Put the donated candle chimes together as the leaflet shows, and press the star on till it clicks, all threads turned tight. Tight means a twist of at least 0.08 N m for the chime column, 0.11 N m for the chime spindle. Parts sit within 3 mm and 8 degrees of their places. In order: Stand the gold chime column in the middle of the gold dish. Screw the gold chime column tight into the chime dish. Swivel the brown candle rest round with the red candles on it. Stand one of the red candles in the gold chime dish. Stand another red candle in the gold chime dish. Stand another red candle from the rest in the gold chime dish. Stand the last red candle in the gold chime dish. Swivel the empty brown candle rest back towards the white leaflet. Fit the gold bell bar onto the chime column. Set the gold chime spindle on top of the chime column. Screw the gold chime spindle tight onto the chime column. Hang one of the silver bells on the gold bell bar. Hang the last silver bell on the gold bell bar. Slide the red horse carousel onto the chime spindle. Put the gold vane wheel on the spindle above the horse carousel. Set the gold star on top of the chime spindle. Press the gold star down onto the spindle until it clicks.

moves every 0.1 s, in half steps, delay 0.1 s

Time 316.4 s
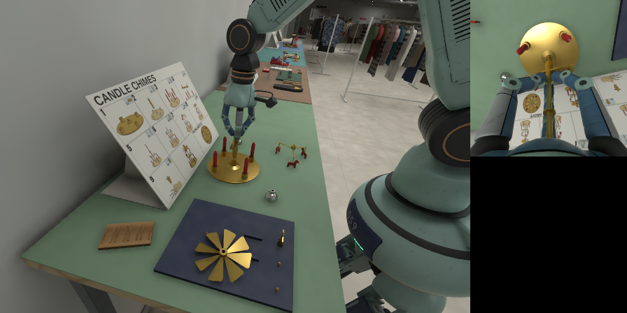C533 R504575393500600500408500460011t500487646i513507647m489507646e564459363

R502508500498622500500
R502508500498622500500
R502508500500624500500
R502508500500622500500
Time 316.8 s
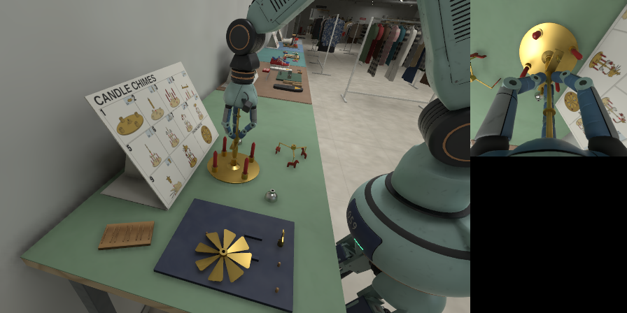C533 R504575393500600500417500556011t500487646i513506647m489507646e564459362

R502508500500622500500
R502508500500624500500
R502508498500624500500i487496493m510493494
R502508498500624500500
